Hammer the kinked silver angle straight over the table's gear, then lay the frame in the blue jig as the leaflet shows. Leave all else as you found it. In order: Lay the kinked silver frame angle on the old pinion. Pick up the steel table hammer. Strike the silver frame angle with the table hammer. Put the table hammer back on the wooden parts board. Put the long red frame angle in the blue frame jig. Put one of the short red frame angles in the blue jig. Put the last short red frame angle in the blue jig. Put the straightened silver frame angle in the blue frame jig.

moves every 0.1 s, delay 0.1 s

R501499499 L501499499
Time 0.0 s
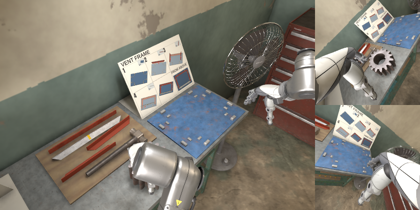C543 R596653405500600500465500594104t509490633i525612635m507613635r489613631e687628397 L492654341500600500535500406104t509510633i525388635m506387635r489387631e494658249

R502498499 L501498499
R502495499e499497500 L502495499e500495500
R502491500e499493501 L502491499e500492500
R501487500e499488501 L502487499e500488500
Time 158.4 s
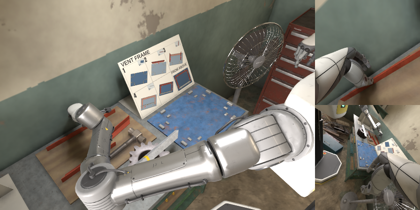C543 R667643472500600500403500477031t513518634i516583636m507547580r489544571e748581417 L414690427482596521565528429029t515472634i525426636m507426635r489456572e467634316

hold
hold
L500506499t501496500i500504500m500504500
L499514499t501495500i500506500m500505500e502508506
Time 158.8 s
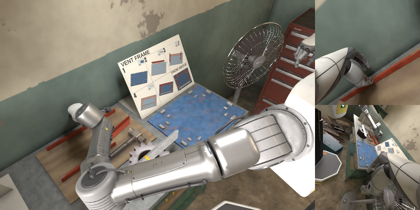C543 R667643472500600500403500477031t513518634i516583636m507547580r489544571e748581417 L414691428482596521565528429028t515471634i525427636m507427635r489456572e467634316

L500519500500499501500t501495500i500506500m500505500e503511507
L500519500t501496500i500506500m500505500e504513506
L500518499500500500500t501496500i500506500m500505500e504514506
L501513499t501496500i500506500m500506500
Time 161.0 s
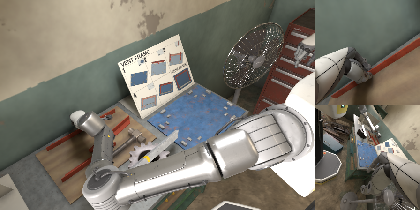C543 R667643472500600500403500477031t513518634i516583636m507547580r489544571e748580417 L414701428481596520565528429000t517458634i525444636m506444635r489455561e469641318

L501482499t501479491r500499499
L503475498499501500500t501479491i498510495
L506472494t501479491m500509495
L514468489498504499500t501479491
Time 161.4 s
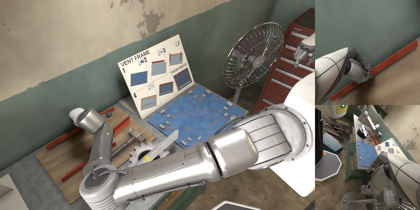C543 R667643472500600500403500477031t513518634i516583636m507547580r489544571e748580416 L414695427482596520565527429000t517458634i526444635m506444635r489454560e467634316

L522465483497507497500t501479491
L531461476495511496500t501479492
L538460472494514496500t500479492
L542463474493519496500t500479492
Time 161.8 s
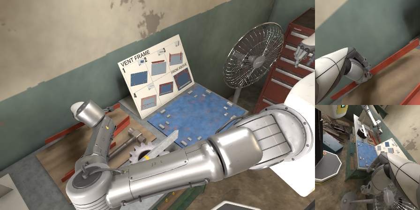C543 R667643472500600500403500477031t513518634i516583636m507547580r489544571e748580416 L424681420487598517557521420000t517458634i526444635m507444635r489454560e465615304

L543470478493523496500t500479491
L543478484494527497500t500479491
L543485488494531498500t500479491
L543489492494534499500t500479492
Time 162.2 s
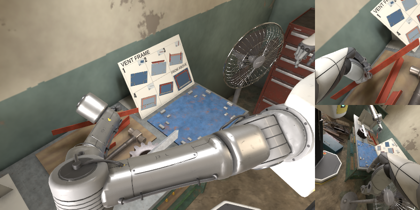C543 R667643472500600500403500477031t513518634i516583636m507547580r489544571e748580417 L440671412494599511532513406000t517458634i526444635m507444635r489454560e466599299

L544491494495535500500t500479492
L545492496496535499500t500479492
L546493498496535499500t500479491
L547493503496536499500t500479491
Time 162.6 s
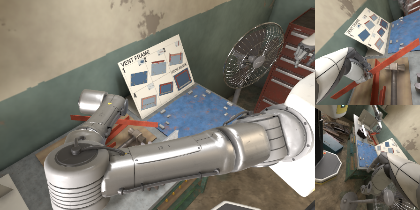C543 R667643472500600500403500477031t513518634i516583636m507547580r489544571e748580417 L458668409498600506484505401000t517458634i526444635m507444635r489454560e467590300

L547494508496536500500t500479491
L549495512497536499500t500479492e490516532
L550496516498536499500t500479492
L551497521498536500500t500479492
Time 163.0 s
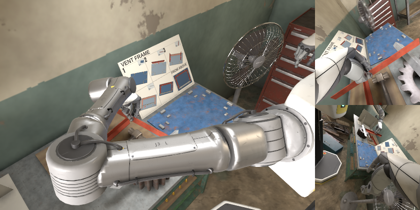C543 R667643472500600500403500477031t513518634i516583636m507547580r489544571e748581417 L480666412499600501433500426000t517458634i526444635m507444635r489454560e463596313

L551498525499536500500t500479491
L552499528499535499500t500479491
L552500530499535499500t500479491e501523569
L551502533500535500500t500479492e508523575
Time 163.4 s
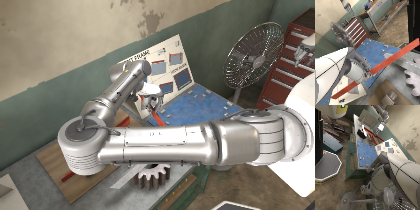C543 R667643472500600500403500477031t513518634i516583636m507547580r489544571e748581417 L499667421499600500407499463000t517458634i526444635m507444635r489454560e461605330

L547505537500535500500t500479492e515522578
L542510542500535500500t500479492e524521582
L537515547500535500500t500479491e534518585
L532519552501535501500t500479491e544517584
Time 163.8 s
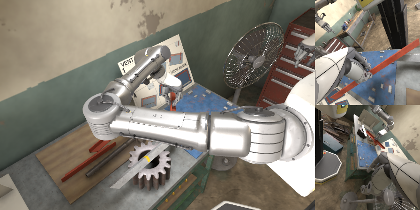C543 R667643472500600500403500477031t513518634i516583636m507547580r489544571e748580416 L518670437500600500401500514000t517458634i526444635m507444635r489454560e466614363

L527524555501534501500t500479491e554515581
L519528556501529501500t500479492e561513574
L511532553501524501500t500479492e566511566
L502536543501516500500t500479492e562511550
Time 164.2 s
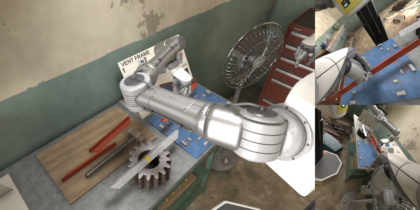C543 R667643472500600500403500477031t513518634i516583636m507547580r489544571e748580416 L530682463500600500421500562000t517458634i526444635m507444635r489454560e495622402

L497535530501509500500t500479491e554512536
L495522515t500479491e533507520
Lt500479491
L497499499t500479492
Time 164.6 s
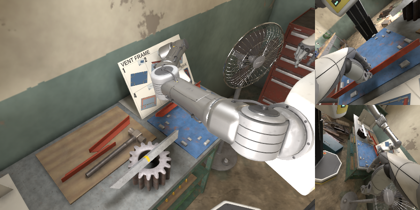C543 R667644472500600500403500477031t513518634i516583636m507547580r489544571e748580416 L530694475502600499430502571000t517458634i526444635m507444635r489454560e509625412

Lt500479491
Lt500479491
Lt500479491
Lt500479491
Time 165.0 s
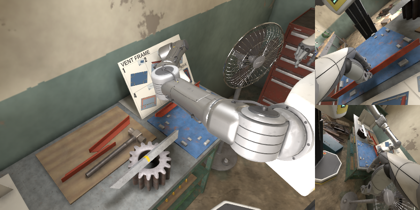C543 R667643472500600500403500477031t513518634i516583636m507547580r489544571e748580416 L530694475500600500429500571000t517458634i526444635m507444635r489454560e509625412

L499497497t500479491
L499497496t500479491
Lt500479492
L500498498t500479491i497510496
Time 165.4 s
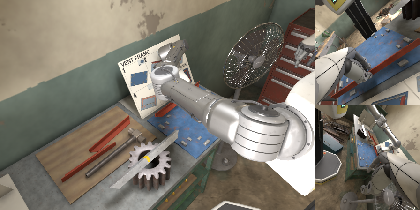C543 R667643472500600500403500477031t513518634i516583636m507547580r489544571e748580416 L529694475500600500429500571000t517458634i526444635m507444635r489454560e508625411

Lt500479491
Lt500479491
L501497498500501500500t500480492
L502497498499503501500t500480492
